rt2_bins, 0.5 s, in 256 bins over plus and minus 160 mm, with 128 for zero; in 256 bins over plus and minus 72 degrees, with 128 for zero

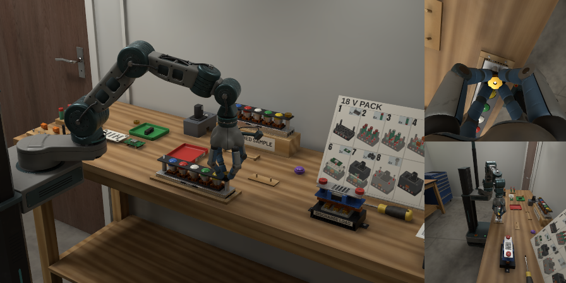R 318 -562 90, 0 0 -100, -90 44 0, 22, tips 0 -21 157, 20 0 157, 0 20 158, -21 0 158. Base. Camera -1007 -1400 875, 76 51 -40, 56 -83 0

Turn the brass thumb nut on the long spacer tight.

0 128 128 130 128 128 220 209 128 126 128 130 128 128 128 132 128 125 128 128 128 128 128
